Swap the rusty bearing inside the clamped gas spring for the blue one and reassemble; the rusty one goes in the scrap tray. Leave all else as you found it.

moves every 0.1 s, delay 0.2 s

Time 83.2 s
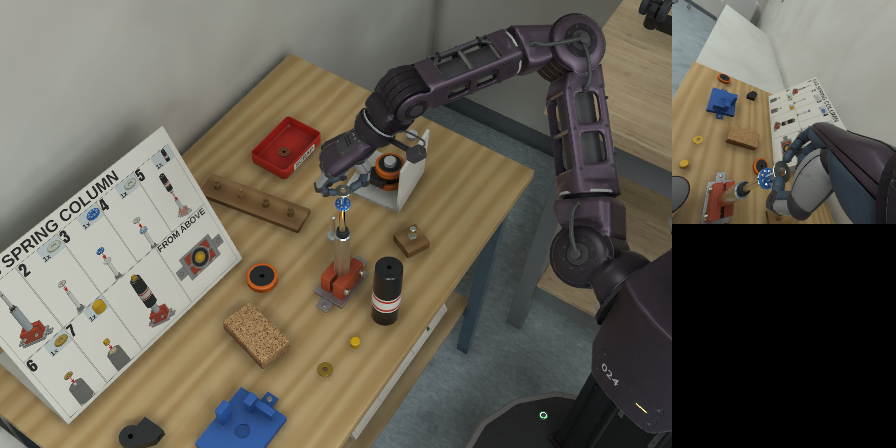C554 R501754448500600500405500470012t514522591i515554592m505538554r492535548l482534544e586709481

hold
R501504499
R501508499
R501509499
R501507499
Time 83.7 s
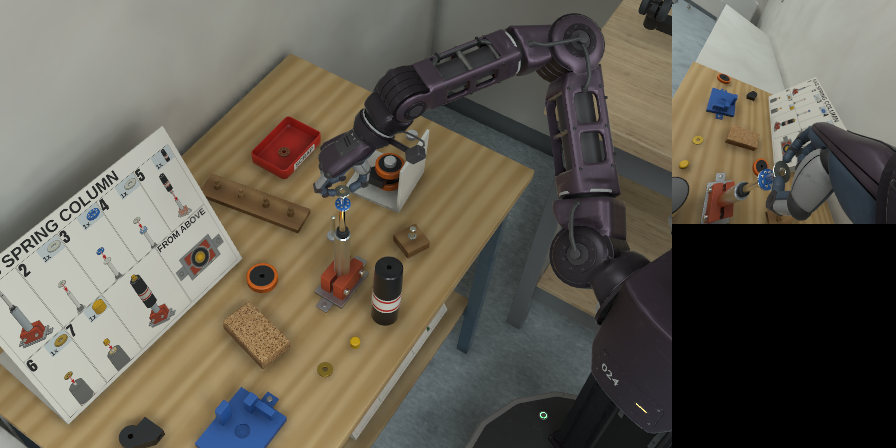C554 R501754448500600500405500470012t514522591i515554592m505538554r492535548l482534544e585709481

R501506499
R500506499
R500509499
R500509499e499499499
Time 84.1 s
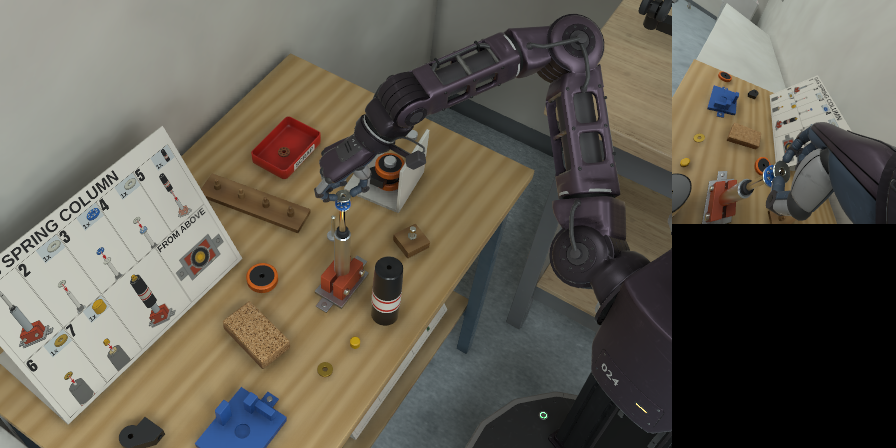C554 R501757448500600500405500470012t514522591i515555592m505538554r492535548l482534544e585709481

R500506498
R500503498
hold
hold
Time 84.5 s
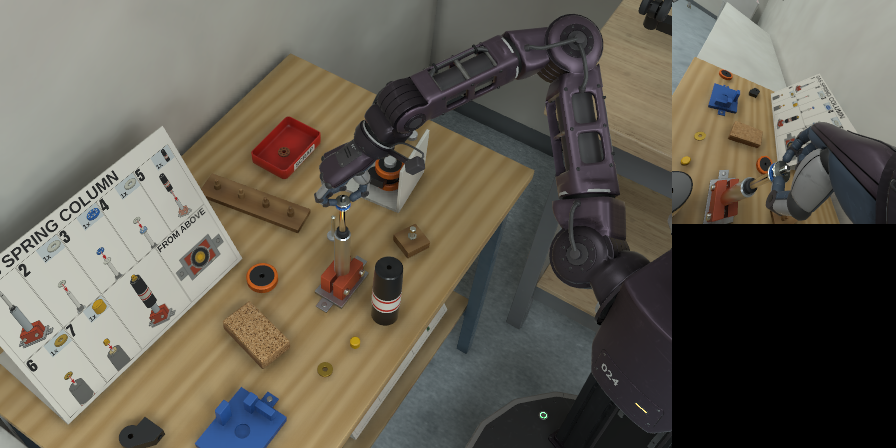C554 R501760448500600500405500470012t514522591i515555592m505538554r492535548l482534544e585709481

hold
Rt500502499i500497499
R500499499t501500500i500499500
Rt500498500i500502500
Rt499495500i500505500
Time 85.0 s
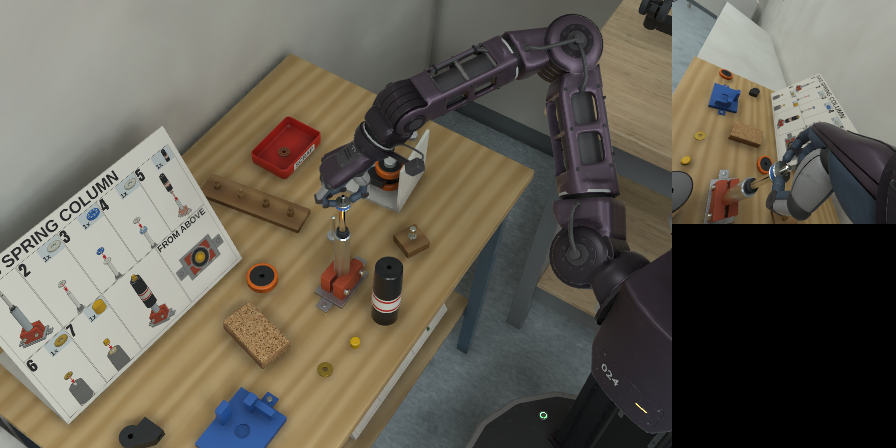C554 R501761448500600500405500470012t514522591i515555592m505538554r492535548l482534544e585709481

Rt499490500i499512499m500499502r500500502l500500501
Rt498485506i498519506m500499505r500499504
Rt499486506m500499506l501499504
Rm500500505r500500503l500499503
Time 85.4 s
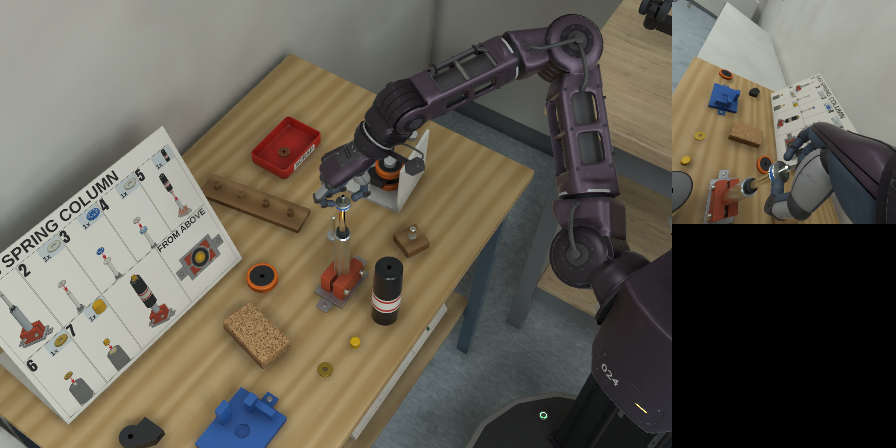C554 R501761448500600500405500470016t514519591i514558592m505538554r492535548l482534544e585709481

Rm500500504r500500503l500500503
Rr500500502l500500502
Rr500499502l501499503
Rm500500501l501499502
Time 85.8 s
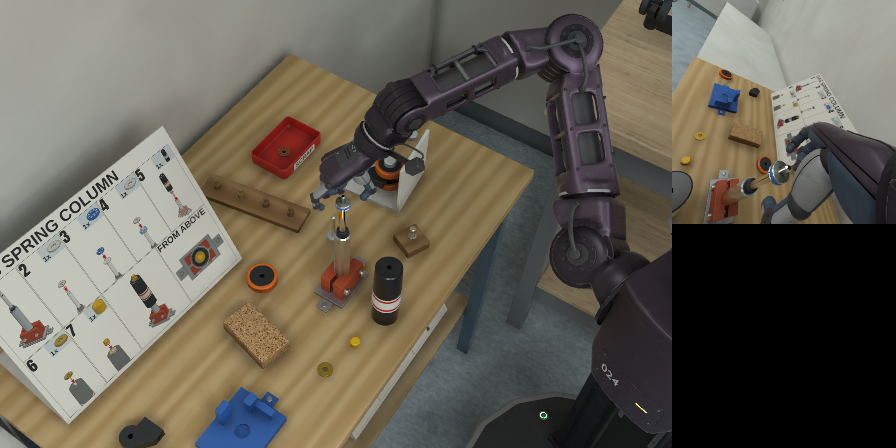C554 R501761448500600500405500470039t513504597i512575598m505537560r492534553l482533547e585709481

R500494499
R501483499
R503475497
R506474494500498500500
R513481488500495500500e505508505
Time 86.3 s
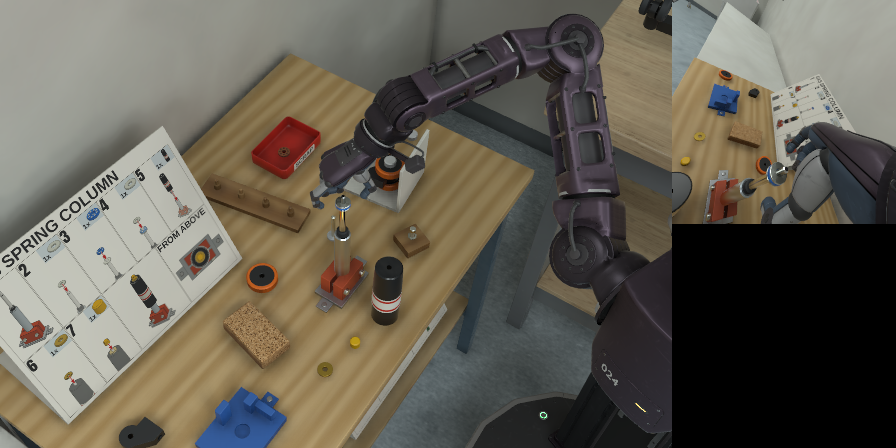C554 R501759448500600500405500470040t513503597i512575598m505536562r492533555l482533550e585709481

R523491480500490500500e510514509
R531505475500487500500
R534518473500484500500
R530531475500482500500
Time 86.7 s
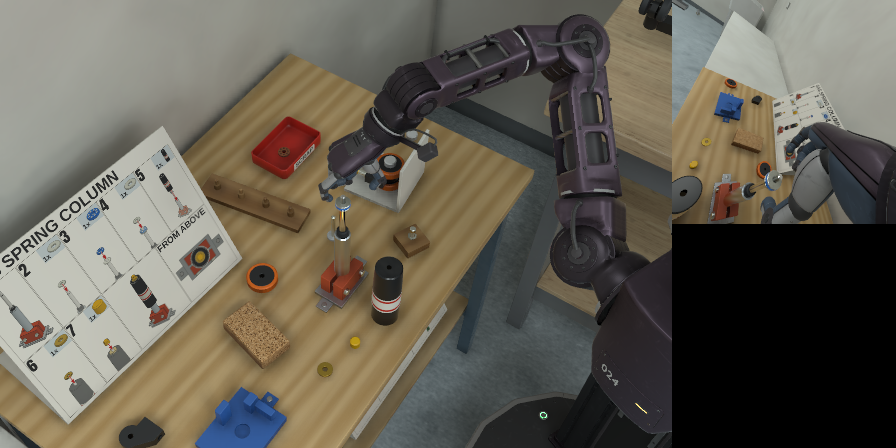C554 R506751445500600500407500464040t513503597i512575598m505536562r492533555l482533550e588711482

R523542480500482499500
R516546485500484499500
R511541489500488499500
R507532493500492500500
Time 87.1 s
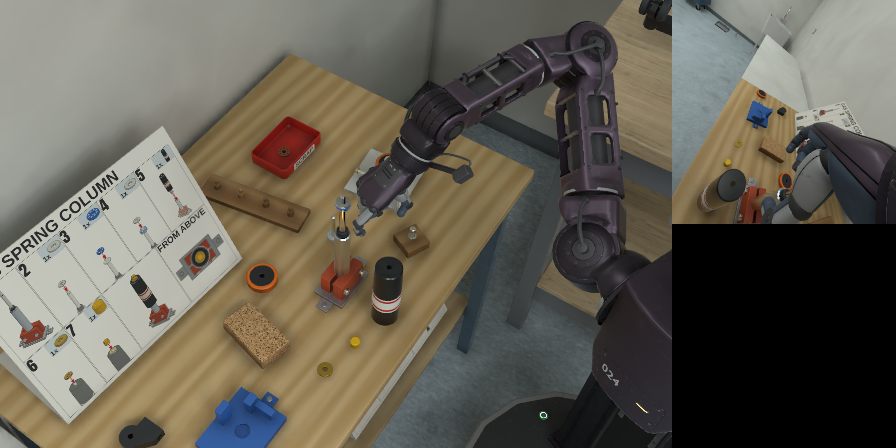C554 R518761436499600500417500445040t513503597i512575598m505536562r492533555l482533550e592717485

R504524496500496500500
R501515498
R500507498
hold
